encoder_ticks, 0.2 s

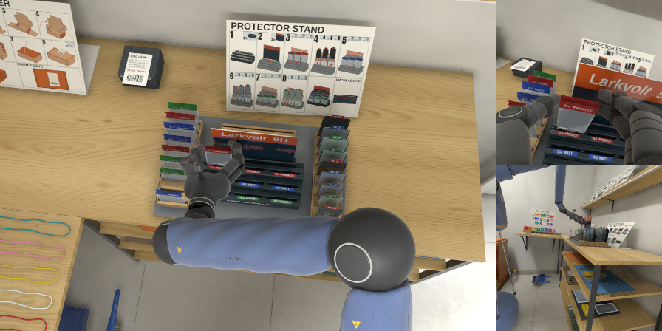R joints 124 4 -133 108 -70 -38 -72, 926 -29 1081, 88 -21 -42, -16 -98 15, 67, tips 0 -45 177, 15 43 178, -15 46 178. Torso joints 643. Base. Camera 447 -66 2200, 36 -3 -93, -10 -100 0
3463,2096,539,3272,1250,1611,1224,67,0,-45,177,15,43,178,-15,46,178,643,0,0,2048

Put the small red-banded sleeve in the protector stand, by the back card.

3461,2092,537,3272,1249,1609,1219,51,0,-42,177,15,42,178,-15,42,178,643,0,0,2048
